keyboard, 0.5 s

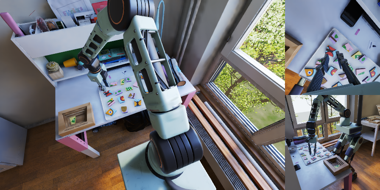R -244 646 516, 4 99 12, 25 -12 96, 30. Base. Head -22 55. Camera 728, 0 82 57, 100 0 0

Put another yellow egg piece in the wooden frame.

> d56 f1 w67 k3 e42 j3
